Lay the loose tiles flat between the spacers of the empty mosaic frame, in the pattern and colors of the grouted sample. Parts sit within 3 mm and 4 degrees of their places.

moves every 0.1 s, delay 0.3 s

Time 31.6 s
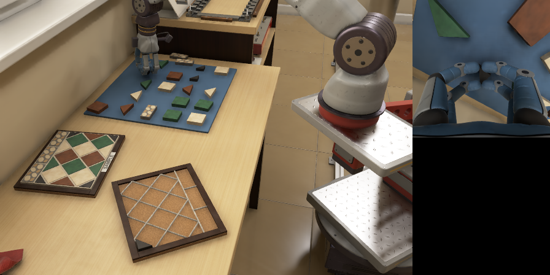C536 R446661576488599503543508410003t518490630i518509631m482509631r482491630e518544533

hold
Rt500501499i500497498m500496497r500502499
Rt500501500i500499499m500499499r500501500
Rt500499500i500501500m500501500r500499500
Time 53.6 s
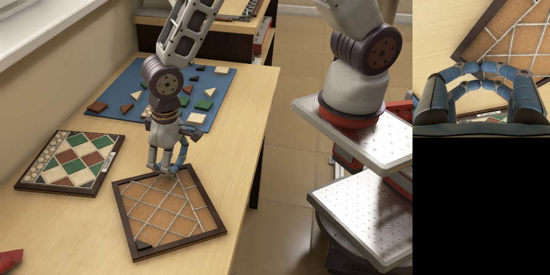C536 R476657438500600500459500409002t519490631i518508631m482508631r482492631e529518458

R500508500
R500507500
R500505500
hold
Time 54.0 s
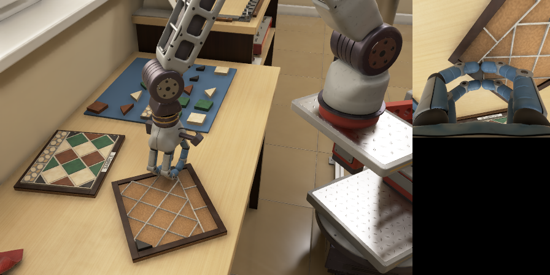C536 R476660438500600500457500409002t519490631i518508631m482508631r482492631e528520457

hold
hold
R500501500t500502498i500497498m500497498r500503498
Rt500500499i500499500m500499500r500501500
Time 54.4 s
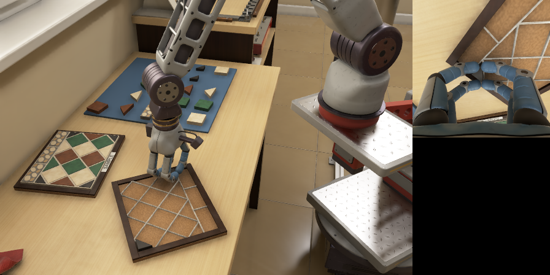C536 R476661438500600500457500409002t519490631i518508631m482508631r482492630e527521457

R500500500t500499500i500501500m500501500r500499500
R500498500
R500493501t500498500i500502500m500502500r500498500
R500487503500501500500t500496500i500505500m500505500r500495500
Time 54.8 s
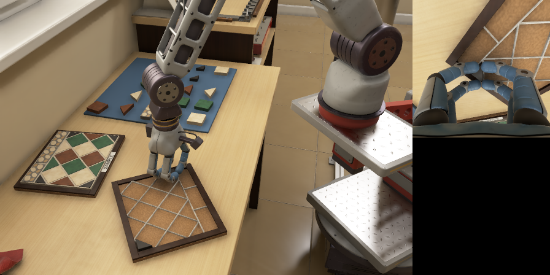C536 R476662438500600500457500410002t519489630i518508631m482508631r482492631e527521456

R501481511500505500500t500493500i500508500m500508500r500492500
R502479520500510500500t500491500i500510500m500510500r500490500
R503482534500517500500t500490501i500511500m500511500r500489500
R504489545500522500500t500492502i500509500m500509500r500491500
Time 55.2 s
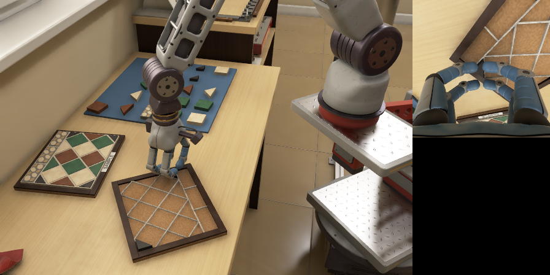C536 R476658439500600500456500410009t519486630i518511631m482511631r482488630e529519457

R505495552500524500500t500496501i500506500
R505498553500524500500t500499500
R505500554500524500500t500500499
R504500555501524500500
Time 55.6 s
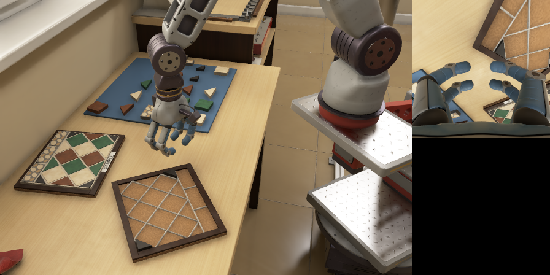C536 R478651455500600500434500425032t519475632i518523631m482523631r482477631e533513466

R505501555501524499500
R505500554501524500500
R505500554501524500500
R505500554501525500500
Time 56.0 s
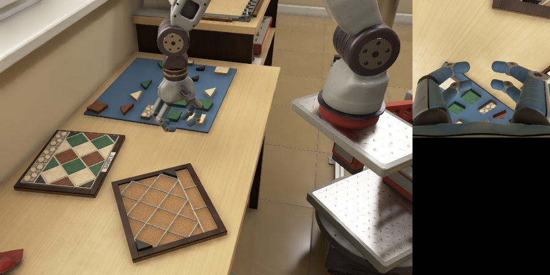C536 R480651479500600499411499454034t519475631i518525631m482525631r482475631e534511479

R504500554500525500500
R504500554500524500500
R505500555501524500500
R505500555501524500500
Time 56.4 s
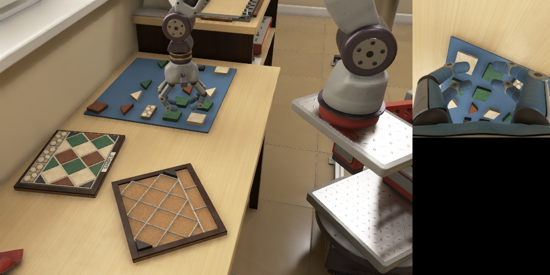C536 R482651502500600500401500489034t519475631i518525631m482525631r482475631e535510492

R504500554501524500500
R504500554501524499500
R505500554501524499500
R505501554501524500500
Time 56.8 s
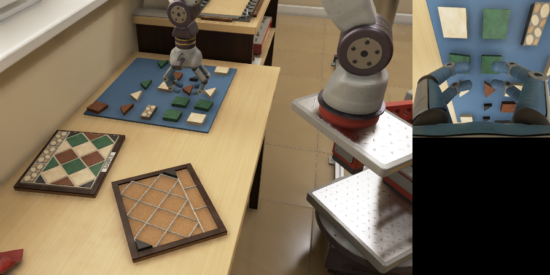C536 R484651523499600499402500521034t519475631i518525631m482525631r482475631e537511505

R504502552501524500500
R504505549501524500500
R503510540500522500500
R502512529500520500500
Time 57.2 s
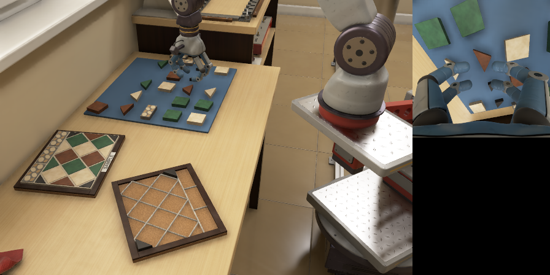C536 R487651550500600500419500558034t519475631i518525631m482525631r482475631e538515517

R501512516501514500500
R501509506501508500500
R500505501
hold
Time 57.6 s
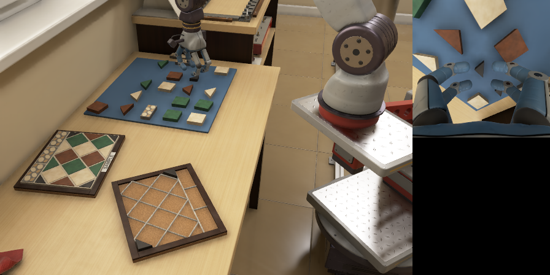C536 R488655565500600499441501581034t519475631i518525631m482525631r482475631e537520528

hold
hold
hold
hold
hold
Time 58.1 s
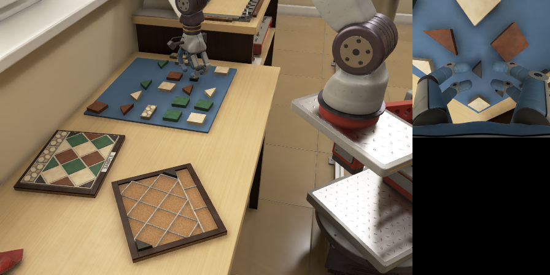C536 R488657566500600500445500583034t519475631i518525631m482525631r482475631e536522529

R501502500t500504500i500496500m500496500r500503500
R502504500t500506500i500495500m500495500r500507500
R503505500500499500500i500495500m500495500r500505500
R502505500t500503500i500495500m500495500r500505500
R501507500t500502500i500495500m500495500r500505500
R501508500t500502500i500496500m500496500
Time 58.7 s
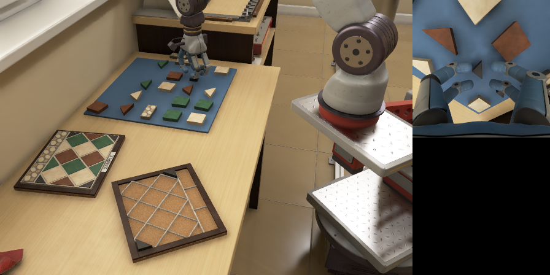C536 R489658566500600500444500583026t519479631i518521631m482521631r482479631e536522529

R500507500t500503500i500497500
R500505500t500499500i500499500
Rt500501498i500496498m500495498r500504498
Rt500501500i500499500m500499500r500501500
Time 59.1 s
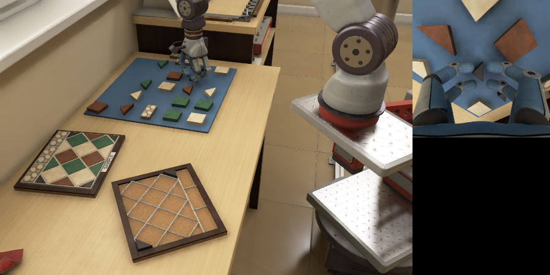C536 R489661566500600500444500583018t519482631i518516631m482516631r482484631e535523530

Rt500501500i500499500m500499500r500501500
Rt500502501i500501501m500502501r500498501
Ri500499500m500499500r500501500
Rt500505500i500495500m500495500r500504500
Rt500506500
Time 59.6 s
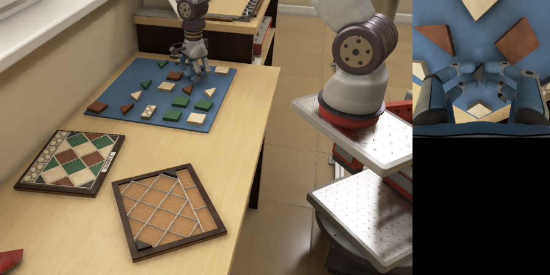C536 R489662566500600500444500583014t519484631i518514630m482514631r482486630e535524531

Ri500495500m500495500r500505500
Rt500504500i500495500m500495500r500505500
Rt500504500i500495500m500495500r500505500
Rt500500499i500499499m500499499r500501499
Rt500502497i500496497m500496497r500504497
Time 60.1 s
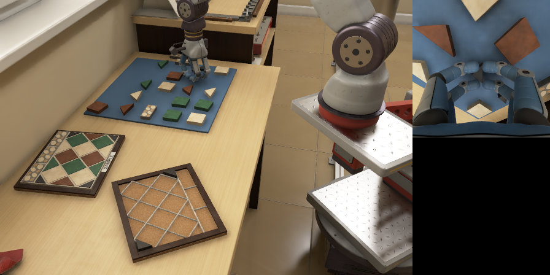C536 R489662566500600500444500583003t519490631i518509630m482509631r482491630e535524531

Rt500503496i500494495m500494495r500507495
Ri500495497
Rm500494497
hold
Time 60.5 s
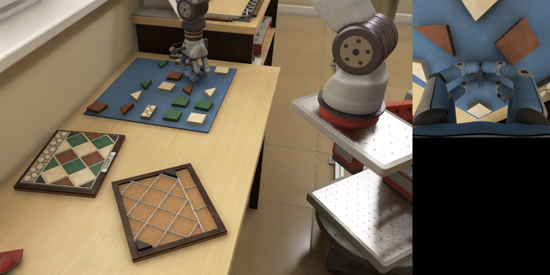C536 R489662566500600500444500583002t519490631i518508630m482508631r482491631e535524531

hold
R500498500
R500495500
R500490499
R500486496
R500481489500498500500
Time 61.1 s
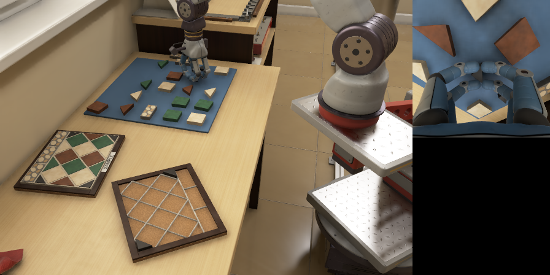C536 R489662566500600500444500583001t519490630i518508630m482508630r482491631e535524531

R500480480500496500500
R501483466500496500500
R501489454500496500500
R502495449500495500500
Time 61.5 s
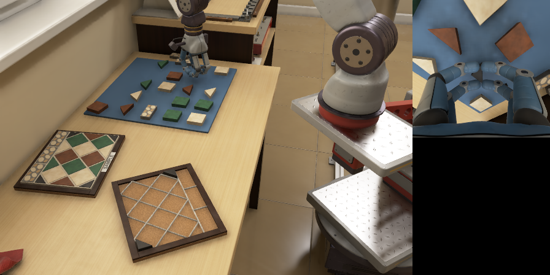C536 R489656564500600500443500582002t519490630i518508630m482508630r482491631e537520528

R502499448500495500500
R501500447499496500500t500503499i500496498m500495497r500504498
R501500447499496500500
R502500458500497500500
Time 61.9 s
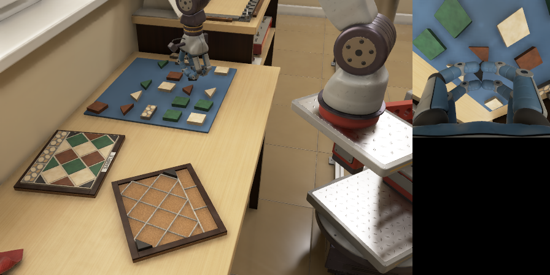C536 R490651546500600501438499578000t519492629i518506629m482506630r482494629e539513516

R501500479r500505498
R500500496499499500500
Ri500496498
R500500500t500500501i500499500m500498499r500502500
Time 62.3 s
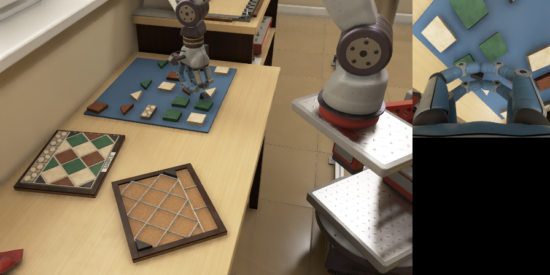C536 R490651524500600501433499574000t519493629i518505629m482506629r482494629e539509505

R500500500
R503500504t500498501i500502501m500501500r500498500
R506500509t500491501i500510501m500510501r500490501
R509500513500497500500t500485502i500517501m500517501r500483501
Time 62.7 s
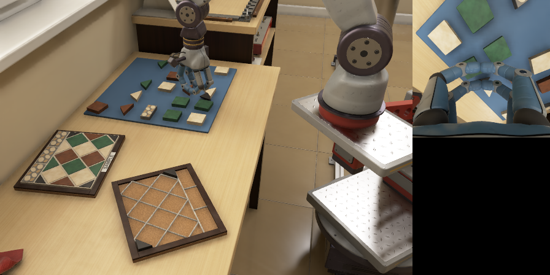C536 R490651523500600500433500574000t519492629i518505629m482506629r482494629e539509505

R511501515500493500500t500486500i500517501m500517501r500484501
R513501517500489500500m500511500
R513502517500484500500
R513503517500482500500
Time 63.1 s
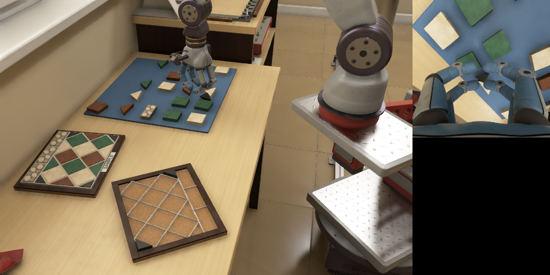C536 R493651526500600500431500573014t519483631i518514630m482514631r482485631e541509506

R512504516500482499500
R512507516500483499500
R511510515500484500500
R508511510500488500500
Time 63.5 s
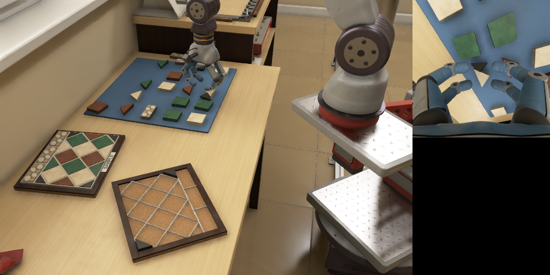C536 R498652534499600500417500556034t519475631i518525631m482525631r482475631e543509511

R504509505500493500500
R501506502501497500500
hold
R500501499500500500500
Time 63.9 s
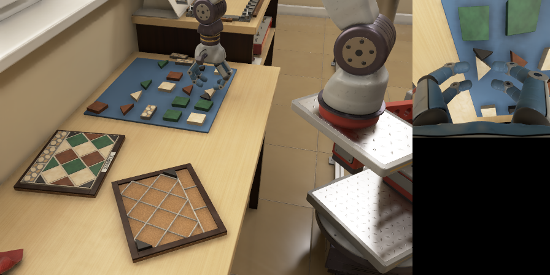C536 R503656540500600500407500536034t519475631i518525631m482525631r482475631e543511516

hold
R500500500
hold
hold
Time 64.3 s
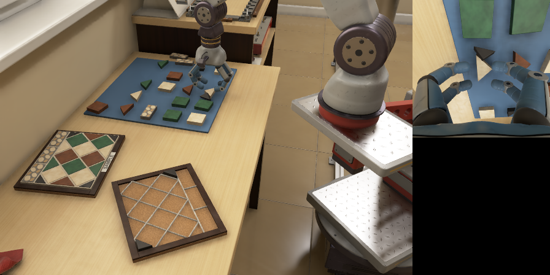C536 R503657540500600500406500533034t519475631i518525631m482525631r482475631e542511516

R499504501500499500500t500502500i500499500m500499500r500501500
R499508501t500505500i500495500m500496500r500505500
R499510500t500505500m500495500
R499509500i500495500m500495500r500505500
R500507500t500500499i500497499m500497499r500503499
R500504500t500498500i500499500m500499500r500501500
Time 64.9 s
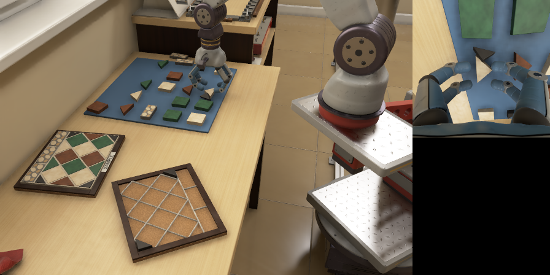C536 R503659540500600500405500532030t519477631i518524631m482524631r482476631e540513517

R500502500
Rt500501500i500496499m500496499r500504499
Ri500499500m500499500r500501500
Ri500498499m500499499r500502499
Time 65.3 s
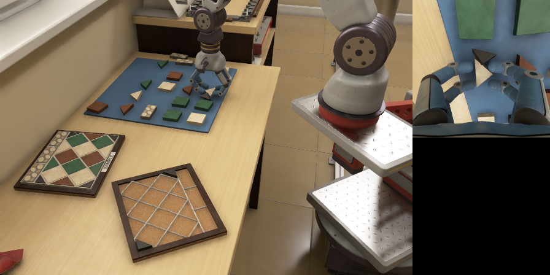C536 R503662540500600500405500532024t519479630i518519631m482520630r482481630e539514518

Rt500502500i500499500m500499500r500501500
Rt500505500i500495500m500496500r500505500
Rm500496501
Rt500504500i500495500m500496500r500504500
Rt500503500i500495500m500496500r500505500
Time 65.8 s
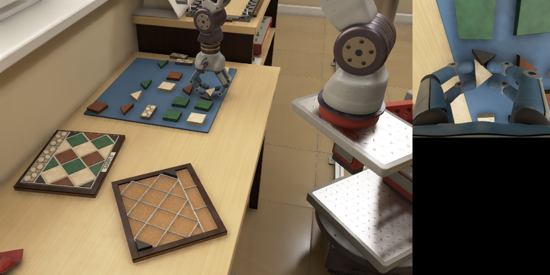C536 R503662540500600500405500532021t519480630i518517630m482518630r482483630e538515518

Rt500498500i500500499m500495500r500499500
Rt499500500i500498499m500499500r500501499
Rt500502498i500495497m500496497r500505497
hold
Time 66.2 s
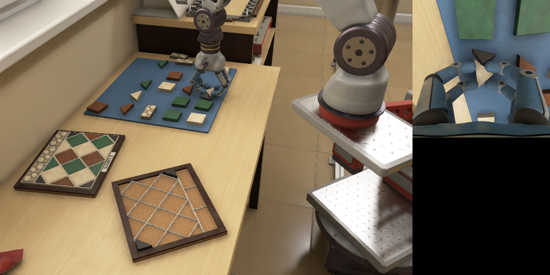C536 R503662540500600500405500532013t519485631i518514631m482514630r482486631e538515518

hold
R502500502
R503500505
R505500507
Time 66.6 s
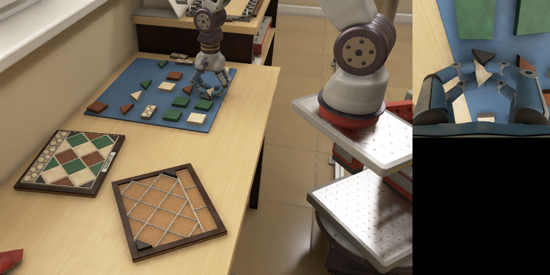C536 R503662540500600500405500532013t519484630i518513631m482513630r482486631e538515518

R505500508
R503500505
R501500502
hold
